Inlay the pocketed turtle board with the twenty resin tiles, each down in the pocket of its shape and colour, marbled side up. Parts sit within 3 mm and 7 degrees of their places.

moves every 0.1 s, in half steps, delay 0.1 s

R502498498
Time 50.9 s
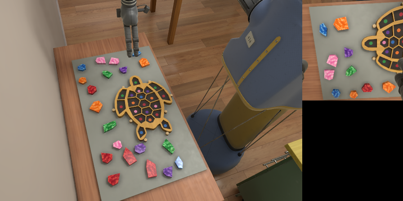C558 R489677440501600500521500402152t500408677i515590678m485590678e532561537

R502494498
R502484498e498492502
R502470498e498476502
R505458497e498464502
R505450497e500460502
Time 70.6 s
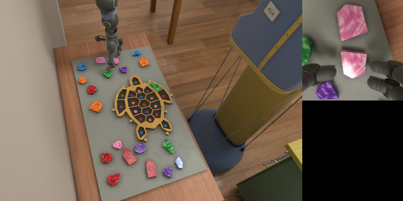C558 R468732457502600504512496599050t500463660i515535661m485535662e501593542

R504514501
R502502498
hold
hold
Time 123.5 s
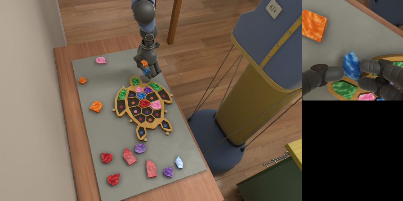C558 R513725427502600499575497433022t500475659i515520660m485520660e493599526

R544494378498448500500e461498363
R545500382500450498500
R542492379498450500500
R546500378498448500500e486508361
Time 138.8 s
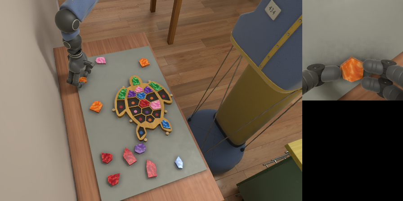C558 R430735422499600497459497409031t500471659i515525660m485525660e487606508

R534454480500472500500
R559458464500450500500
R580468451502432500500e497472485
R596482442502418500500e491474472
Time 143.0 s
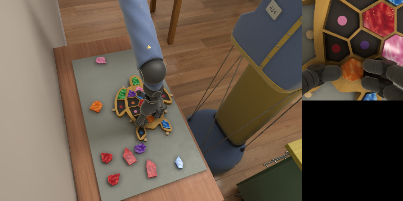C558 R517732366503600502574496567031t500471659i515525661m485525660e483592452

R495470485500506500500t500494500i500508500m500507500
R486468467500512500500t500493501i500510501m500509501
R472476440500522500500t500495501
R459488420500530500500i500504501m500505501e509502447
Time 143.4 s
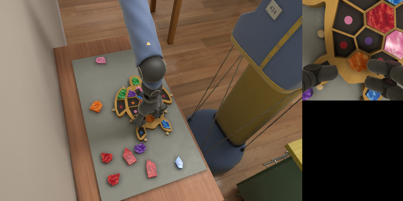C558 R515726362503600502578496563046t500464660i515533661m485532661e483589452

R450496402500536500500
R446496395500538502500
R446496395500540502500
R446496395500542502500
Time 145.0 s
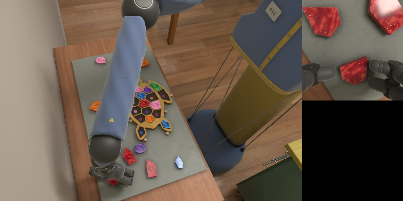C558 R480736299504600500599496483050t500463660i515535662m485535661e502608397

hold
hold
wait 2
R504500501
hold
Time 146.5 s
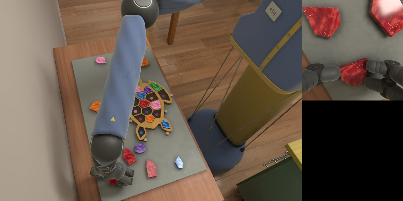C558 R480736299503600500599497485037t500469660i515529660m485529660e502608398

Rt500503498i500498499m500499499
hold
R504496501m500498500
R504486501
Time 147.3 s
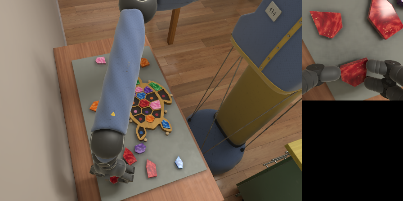C558 R481730301503600500600497492037t500470659i515530660m485530660e500605400

R531472579500430500500
R538484592502414500500e468444565
R541494601502406500500e472442566
R543498603502406498500e476448565
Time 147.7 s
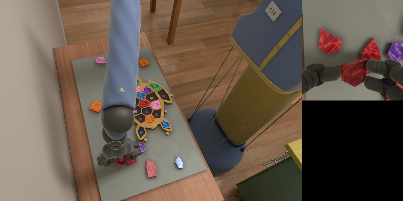C558 R487725318502600501590498543037t500470659i515530660m485530660e493593414

R542498605502404498500e481446562
R543498603502404498500
R541496603502406498500
R540500605502406498500
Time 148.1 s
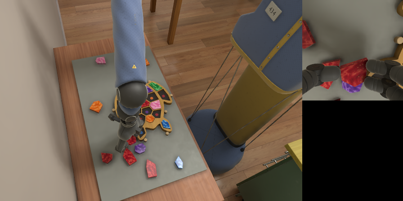C558 R495725340501600502542498591037t500470659i515530660m485530660e489581428

R541504603502408498500
R536506592502416498500e487484561
R531508577502430498500e486506558
R523510553500450498500e491512539
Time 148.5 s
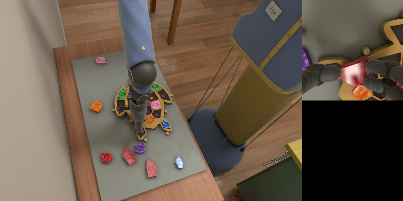C558 R503726360499600503480497598037t500470658i515530660m485530660e487573441

R514510533500468500500e496506520
R508504514502486500500e496504509
Re498506502
hold
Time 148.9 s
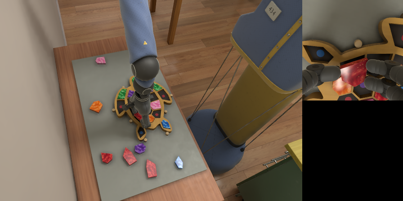C558 R505728366499600503461497592037t500470658i515530660m485530660e486574446

R502498498500500500500
hold
R502498500
R502502498
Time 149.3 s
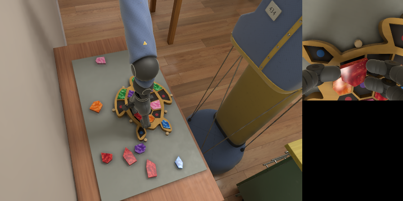C558 R505728366499600503461497592037t500470658i515530660m485530660e485574447

R503506496
R503508496e498518498
R502508498e495528507
R502508498500498500500e491538517
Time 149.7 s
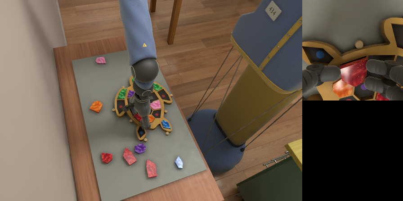C558 R505730366499600503461497592037t500470658i515530660m485530660e485575446

R502508500e494534511
R502510500e497524504
R502508498e497518504
hold
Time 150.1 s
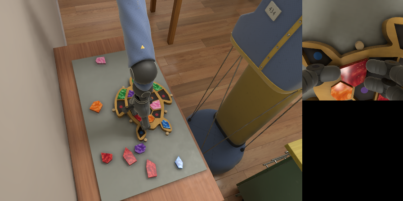C558 R505732366499600503460497591037t500470659i515530660m485530660e484581448

hold
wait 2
Rt500502499i500498499m500498499
R504494499t500499500i500499500m500499500
R504484499t500498500i500502500m500502500
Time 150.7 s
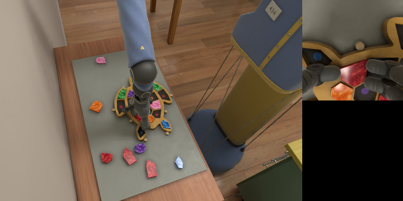C558 R505733366499600503460497592037t500470659i515530660m485530660e484582448

R503474496t500497500i500503500m500503500
R503468484500492500500t500494501i500506501m500506501
R504470466500482500500
R507478438502470500500t500497501i500503501
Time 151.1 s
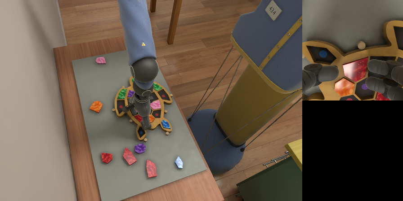C558 R505728364499600503456497590045t500465659i515533661m485533661e484579448

R507488416502458500500t500499501
R508496398500450502500e528492399
R508504396500448502500
R509514404500450500500
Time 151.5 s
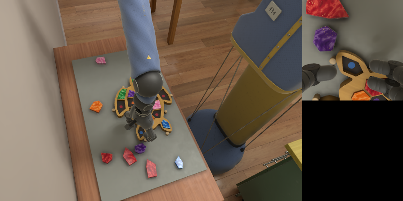C558 R506726346498600503431496572049t500463660i515535661m485535661e488576433

R506520420500458500500
R504526444498470500500
R504528464498482502500
R503528484498492502500
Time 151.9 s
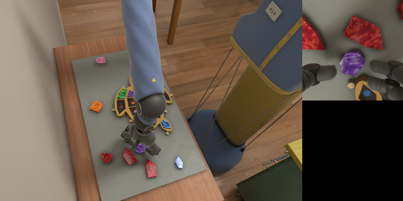C558 R507731331498600503414497551049t500463660i515535661m485535661e494578416

R503526494
R502516498
hold
hold
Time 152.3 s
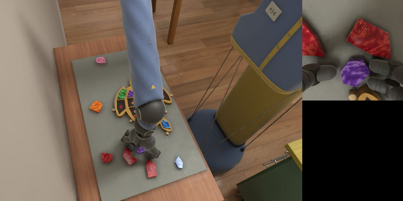C558 R507736329497600502413497549049t500463660i515535661m485535661e494582413

hold
R502496500500498500500t500505499i500495499m500495499
R502496502500496500500
hold
Rt500505499i500494499m500494499
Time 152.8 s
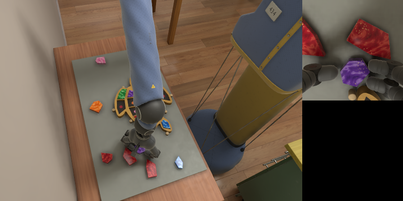C558 R507736330497600502412497548043t500467659i515532661m485532661e494582413

Rt500506500i500495500
Ri500495500m500495500
Rt500500499i500499499m500499499
Rt500501498i500497498m500497498
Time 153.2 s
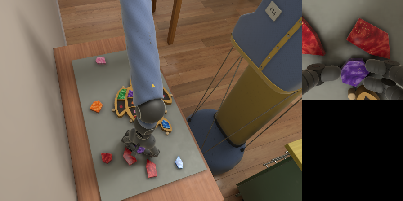C558 R507735330497600502412497547036t500470660i515529661m485529661e494581414

Rt500503498
R502496498
R502488498t500504499i500497499m500497499
R502478498
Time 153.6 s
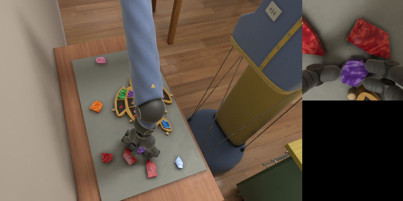C558 R507735330498600502412497547036t500470659i515529660m485528660e494581414

R502472498
R504470503
R505468515
R507466532502502500500
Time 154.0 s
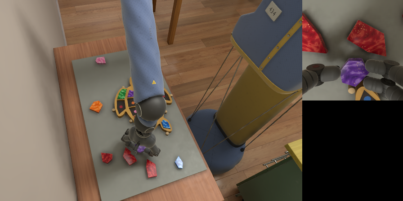C558 R507731330497600502412497548036t500470659i515528660m485528660e494578415

R510470559502506500500
R514478580500506500500
R517488599500506500500e476482577
R518494605500508498500e478486579
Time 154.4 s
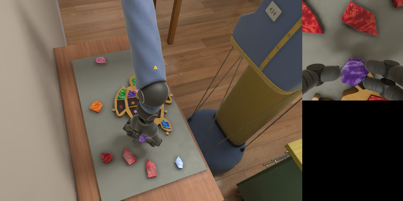C558 R508725341497600502413496550036t500470659i515528660m485528660e491573425

R520500607502508498500e477498583
R518502603502508500500e470532602
R516506592502508500500e473540597
R513508577500506498500
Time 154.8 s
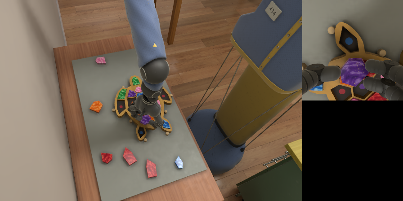C558 R512725363497600502416496555036t500470659i515528660m485528660e486573443

R509508552
R508510534502502500500
R506506513
R504500503
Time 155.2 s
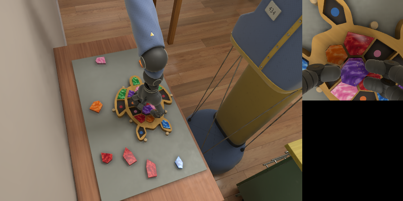C558 R514727376498600502418497557036t500470659i515528660m485528660e484576455

hold
hold
R502500500
R502504500500498500500e496522511
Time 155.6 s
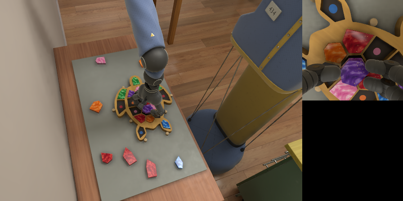C558 R514728376498600502418497557036t500470659i515528660m485528660e484576455

R502506498e492534521
R502508500500498500500e492538521
R502506498e496528511
R504508499
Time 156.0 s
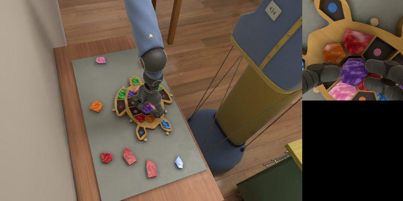C558 R513729376498600502418497557036t500470659i515528660m485528660e483581458

R502508498
R502506500
R502506500
hold
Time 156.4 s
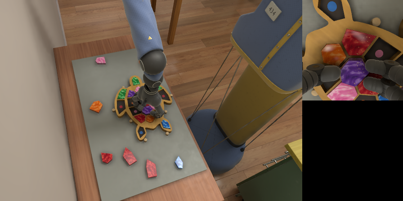C558 R514731376498600502417497556036t500470659i515528660m485528660e483584458

hold
hold
R502496498t500502499i500498499m500499499
R502492498t500499500i500499500m500499500
R502484498t500498500i500502500m500502500
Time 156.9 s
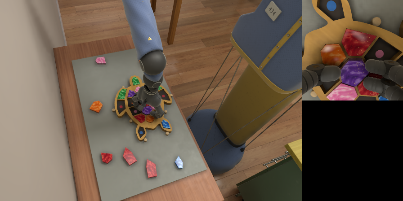C558 R513732376498600502417497556036t500470659i515528660m485528660e483584458

R505474497t500497500i500503500m500503500
R505470483500494500500t500495500i500505500m500505500
R507470461500488500500i500504500
R508480430500478500500t500498500
